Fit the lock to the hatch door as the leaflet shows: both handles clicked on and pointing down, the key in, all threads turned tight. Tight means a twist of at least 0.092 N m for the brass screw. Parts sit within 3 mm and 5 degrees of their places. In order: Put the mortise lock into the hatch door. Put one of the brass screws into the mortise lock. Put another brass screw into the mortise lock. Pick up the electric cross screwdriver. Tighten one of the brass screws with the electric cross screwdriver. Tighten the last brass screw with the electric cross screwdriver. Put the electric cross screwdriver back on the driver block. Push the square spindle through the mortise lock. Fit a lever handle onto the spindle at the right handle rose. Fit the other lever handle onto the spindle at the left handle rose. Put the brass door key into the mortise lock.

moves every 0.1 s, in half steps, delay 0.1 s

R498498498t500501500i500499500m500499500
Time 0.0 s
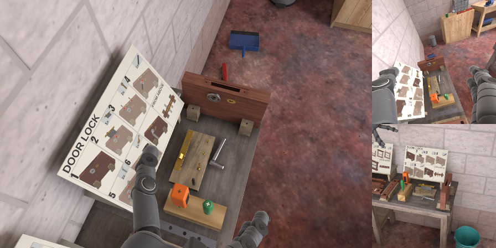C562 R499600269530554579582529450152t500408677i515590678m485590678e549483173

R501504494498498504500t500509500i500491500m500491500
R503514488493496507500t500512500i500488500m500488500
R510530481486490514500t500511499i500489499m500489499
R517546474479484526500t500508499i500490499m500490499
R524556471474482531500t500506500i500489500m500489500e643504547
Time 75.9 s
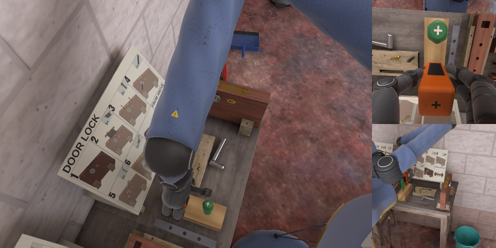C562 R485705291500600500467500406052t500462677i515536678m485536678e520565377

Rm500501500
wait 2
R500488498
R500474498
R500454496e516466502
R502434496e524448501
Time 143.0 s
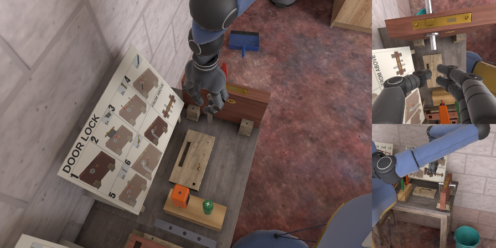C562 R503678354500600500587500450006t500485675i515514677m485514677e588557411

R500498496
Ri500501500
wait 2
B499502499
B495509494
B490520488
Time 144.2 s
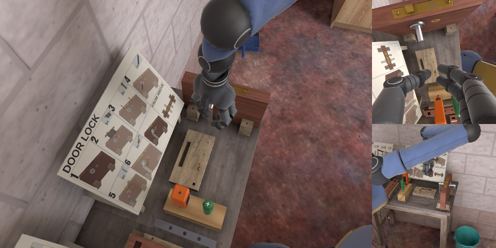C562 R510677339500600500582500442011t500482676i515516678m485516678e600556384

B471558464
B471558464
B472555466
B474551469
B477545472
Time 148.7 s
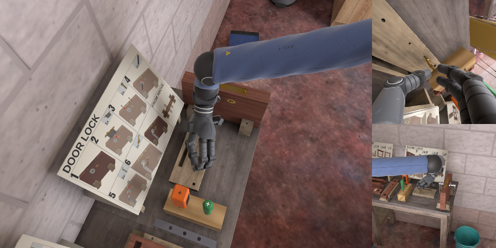C562 R497724324487576436552450431011t500482676i515516678m485516678e600603341

R500510498
R500504496
R498500496
hold
Rt500504500i500496500m500496500
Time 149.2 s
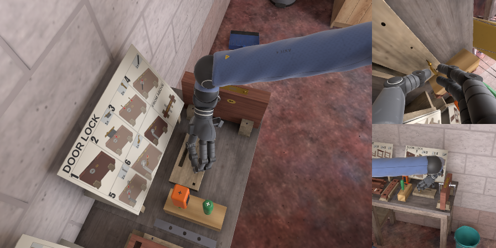C562 R497727324487576436552450431011t500482676i515516678m485516678e599605341

Ri500495500m500495500
Rt500505500i500495500m500495500
Rt500505500i500495500m500494500
Rt500504500i500495500m500495500
Rt500501500i500499500m500499500
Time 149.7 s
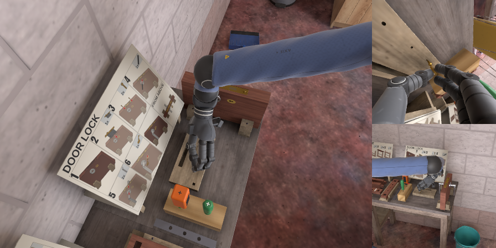C562 R497727324487576436552450431000t500489676i515510678m485509678e600605341

R500498498t500503499i500497499m500497499
Rt500507497i500495497m500495497
Rt500509496i500492497m500493497
hold
hold
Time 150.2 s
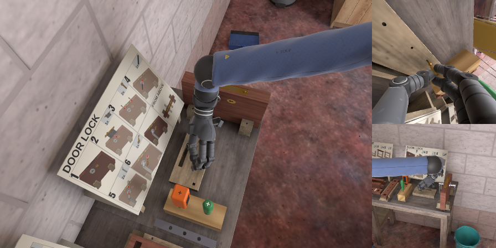C562 R497727324487576436552450431000t500492675i515508678m485505677e599605341

Ri500493497
Rt500507497m500496498
R500496496
hold
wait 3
R500498496e502526498
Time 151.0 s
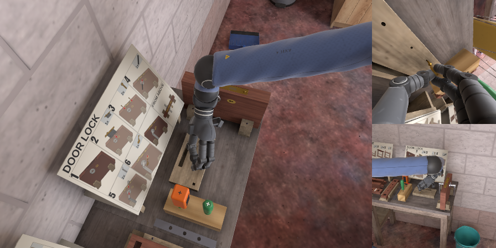C562 R497727324487576436552450431000t500492675i515508678m485504676e600605341

Re506546501
Re506548499
Re504542496
Re502544496
Ri500493497e500548496
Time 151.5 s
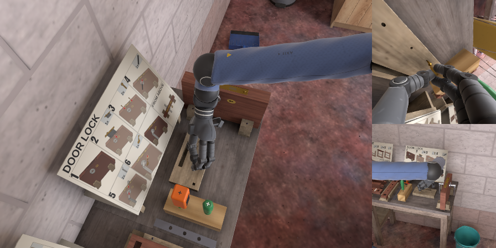C562 R497727324487576436552451430000t500492675i515508678m485504676e603616341

R498498496e501548494
R498496496e501540494
R498492496e494522497
R500486496e496500500
R500474498e494490503
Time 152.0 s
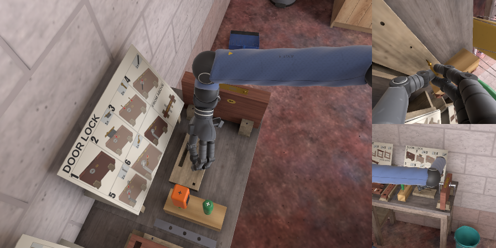C562 R497726324487576436552450430000t500492675i515508678m485504676e605623340

R500462498
R502448500504504500500
R509444505510508503500
R518446516521514507500
R527454527533522508500
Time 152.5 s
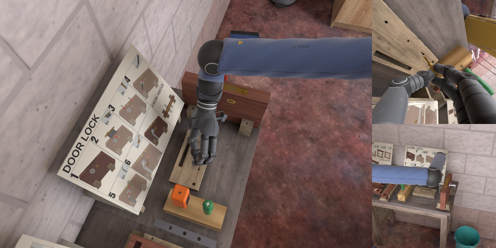C562 R498715325483579442550455425000t500492675i515508678m485504676e611619341

R534466534543530511500
R538478535551536514500
R533486530552538518500
R525488523552538520500e610502471
R520490514552538520500e592508473
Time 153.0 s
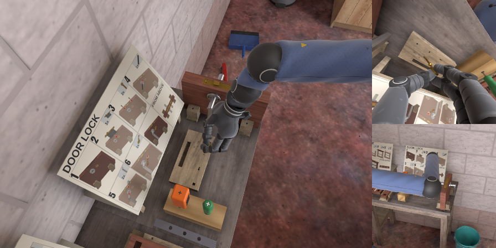C562 R506709336462592488526498403000t500492675i515508678m485504676e642615337

R515492510550538522500e570520474
R511494507550536524500e553530476
R509496505548534522500e538534484
R510496503544530521500e528540483
R509496505540526519500
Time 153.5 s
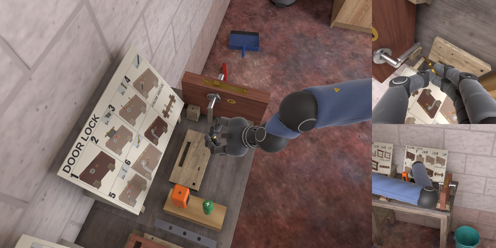C562 R510706341450573546487546412000t500492675i515508678m485504676e659621330

R509496505534524516500
R506498501525518513500
R504500498517510508500
R504498500511506505500e524530483
R500496500509504505500
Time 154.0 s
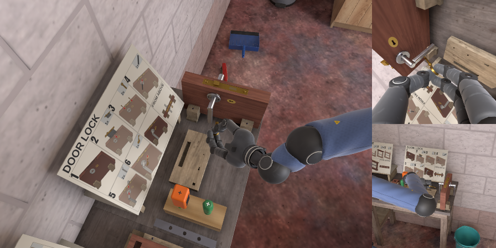C562 R512706343452557566470560426000t500492675i515508678m485504676e663630327

R498496498509504507500
R502496500511506505500e516522488
R500494500511506505500
R498494498509504505500
R502494502509504505500
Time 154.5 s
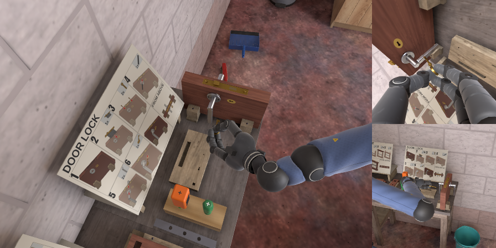C562 R513705343453550573463564433000t500492675i515508678m485504676e663635326

R500494502509504505500e475512509
R498494502511504507500
R504496502511506505500e448526514
R505496505511506505500
R504498504509506505500
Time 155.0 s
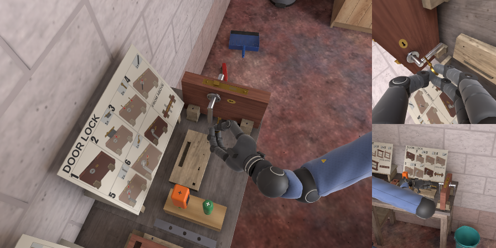C562 R514704344454543578458567438000t500492675i515508678m485504676e656638328

R502496504509506505500
R500498502510506503500
R496498498510504503500e475560487
R494496497509504505500e502584468
R502496502509506505500e515592457
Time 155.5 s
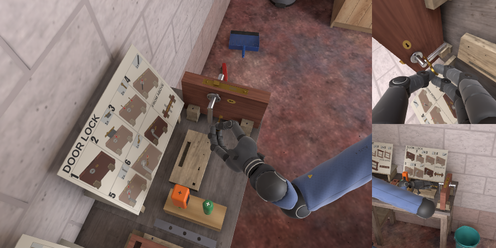C562 R514704346455535582453569445000t500492675i515508678m485504676e648652326

R506496503510506503500e517586456
R504496500510504503500e515572459
R500496500509504505500e511564461
R502496500509506505500e511562461
R504496500509506505500e510554465
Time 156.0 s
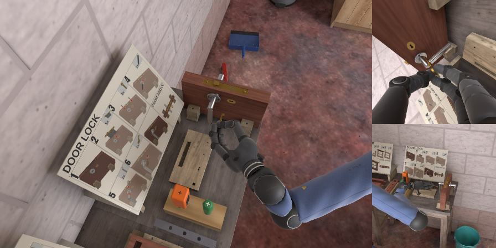C562 R516703347458528586449571451000t500492675i515508678m485504676e651672315

R502496500507504505500e510546467
R502496500507504505500e510542469
R504496502509504505500e508542465
R509498513515508508500e507554455
R516500522521512512500e507564444
